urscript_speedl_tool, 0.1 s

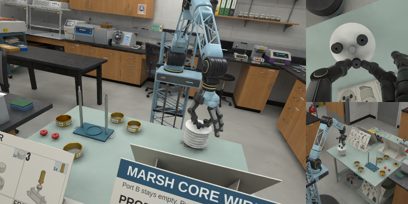R 281 450 770, 0 100 -1, 80 0 -60, 19, tips 0 -24 175, 30 95 176, 0 19 177, -30 97 176. Base. Camera 619, 5 43 90, 99 -11 0

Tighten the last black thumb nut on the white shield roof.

speedl(in_tool([0.007, 0.003, -0.002, 0.00, 0.00, 1.78]), a=5)
rq_move(246)
set_thumb([0.000, -0.049, 0.020])
set_index([0.000, 0.015, -0.001])
set_middle([0.000, 0.072, 0.031])
set_ring([0.000, 0.018, -0.004])
set_base([0.000, 0.000, 0.00])
